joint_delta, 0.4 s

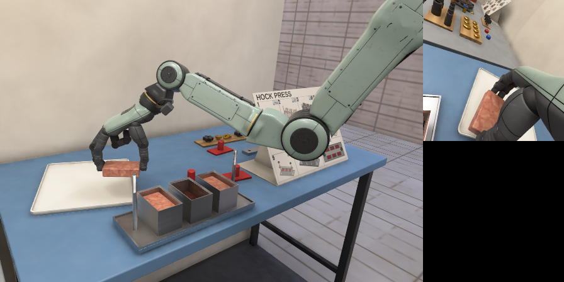R joints -34 21 91 16 -77 -25, 556 404 105, 1 2 -100, 51 86 2, 86, tips 20 4 149, 30 108 150, 8 109 150, -13 51 68. Torso joints 690. Base. Camera -175 680 448, 75 -58 -33, -59 -80 6

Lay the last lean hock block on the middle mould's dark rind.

R432385715303427795486t500516501i500492501m500493500r500501500 B500500500
